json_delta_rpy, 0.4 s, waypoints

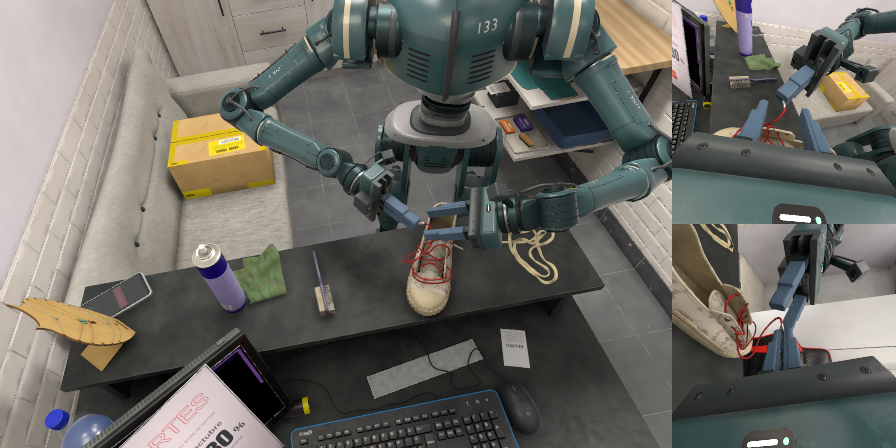R 448 -43 147, 55 83 -12, 2 14 99, 2. L 449 -4 148, -4 -93 -38, -100 4 1, 44. Base. Camera 951 -30 785, -59 -19 -79, -20 98 -9

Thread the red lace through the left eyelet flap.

{"right": {"position": {"x": 0.0, "y": 0.1, "z": 0.0}, "grip": 0.00}, "left": {"position": {"x": -0.3, "y": 1.0, "z": -3.8}, "rotation": {"roll": 0.2, "pitch": -0.1, "yaw": -0.1}}}
